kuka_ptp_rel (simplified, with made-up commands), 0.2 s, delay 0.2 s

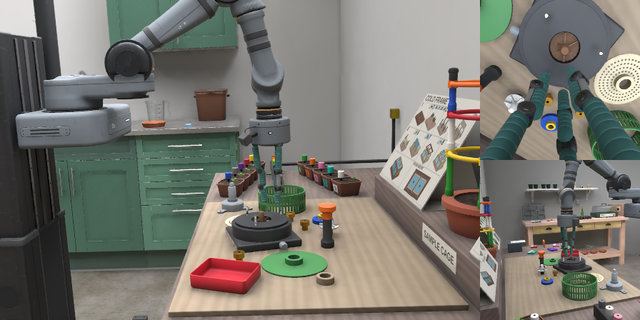R joints 11 -19 47 119 -4 15 -85, 540 13 119, 2 0 -100, -100 1 -2, 29. Torso joints 883. Base. Camera 514 -1223 439, -4 98 -18, 100 4 -4

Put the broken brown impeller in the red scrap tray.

PTP_REL {A1 0.42, A2 -0.06, A3 0.12, A4 1.07, A5 0.19, A6 -1.41, A7 0.15}
